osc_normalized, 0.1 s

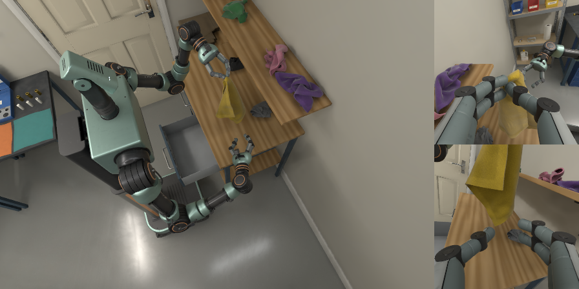R 515 -116 1086, 36 92 -18, 89 -28 37, 34, tips 0 -26 145, 12 25 146, -12 25 146. L 519 78 1329, 34 -83 -44, -93 -24 -26, 0, tips 0 6 145, 12 -6 146, -12 -7 146. Base. Camera 277 -608 2148, 10 43 -90, 93 -35 -6

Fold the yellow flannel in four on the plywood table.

[0.000, 0.000, 0.000, 0.000, 0.000, 0.000, 0.47, 0.000, 0.000, 0.000, 0.000, 0.000, 0.000, 0.000, 0.000, 0.000, 0.000, 0.000, 0.000, 0.000, 0.000, 0.000, 1.00, 0.000, 0.000, 0.000, 0.000, 0.000, 0.000, 0.000, 0.000, 0.000, 0.000, 0.000, 0.000]
